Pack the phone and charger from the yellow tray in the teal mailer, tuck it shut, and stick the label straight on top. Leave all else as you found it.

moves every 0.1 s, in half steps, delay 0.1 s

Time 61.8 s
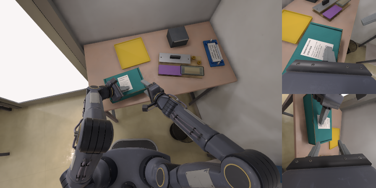C572 R504683320451558565474419552060e565598231 L481706326564566539552500415000e467611253

hold
hold
R497500498
hold
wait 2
L483468490499500502540e493484480
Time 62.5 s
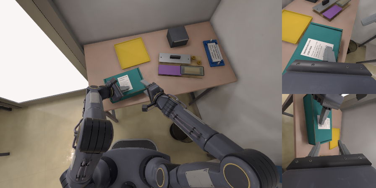C572 R504683320451558565474419552060e565598232 L481706326564566539552500415000e467611253

L467434480499500502540e479464457
Re491496499 L449422469500500500540e462454451
L430430461500500500540e452456455
L421436460500500500540e450460456
L426440460500500500540e451466457
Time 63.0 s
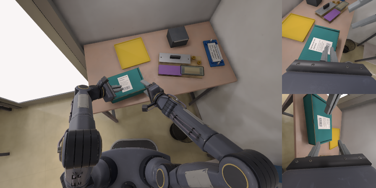C572 R504683320451558565474419552060e563598231 L471692320563567539552500415015e460602243

L455464473500500500531
L483488490
hold
hold
hold
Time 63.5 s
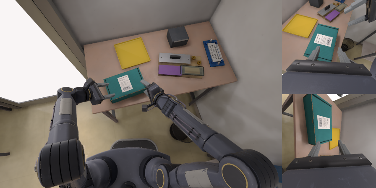C572 R504683320451558565474419552060e563598231 L461684315563567539552500415060e454597237

hold
hold
hold
hold
hold
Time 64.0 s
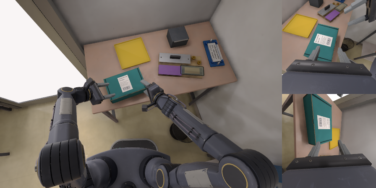C572 R504683320451558565474419552060e563598231 L461684315563567539552500415060e454597237

hold
hold
hold
hold
hold
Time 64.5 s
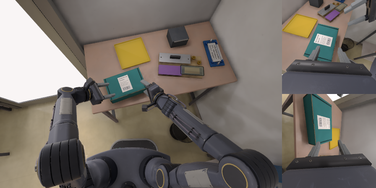C572 R504683320451558565474419552060e563598231 L461684315563567539552500415060e454597237

done
